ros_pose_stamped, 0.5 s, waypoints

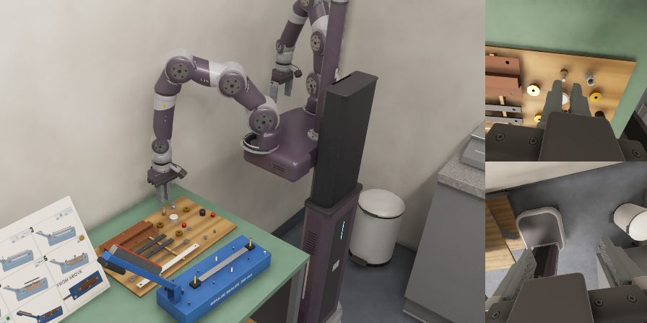R 304 -278 253, 0 0 -100, 0 -100 0, 94. L 299 414 83, -1 -1 -100, -7 -100 1, 15. Base. Camera -810 1409 1127, 52 -68 -51, -77 -63 5
right_pose: {position: {x: 0.3045, y: -0.2776, z: 0.2528}, orientation: {x: -1.000, y: 0.000, z: 0.001, w: 0.000}}
right_gripper: {position: 0.0940}
left_pose: {position: {x: 0.2986, y: 0.4139, z: 0.0834}, orientation: {x: 0.999, y: -0.035, z: -0.003, w: 0.005}}
left_gripper: {position: 0.0150}
base: {forward: 0.0000, left: 0.0000, turn_left: 0.000}

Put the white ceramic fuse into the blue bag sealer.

right_pose: {position: {x: 0.3043, y: -0.2789, z: 0.2522}, orientation: {x: -1.000, y: 0.000, z: 0.001, w: 0.000}}
left_pose: {position: {x: 0.2973, y: 0.4165, z: 0.0444}, orientation: {x: 0.999, y: -0.036, z: -0.003, w: 0.001}}
base: {forward: 0.0001, left: 0.0000, turn_left: 0.000}
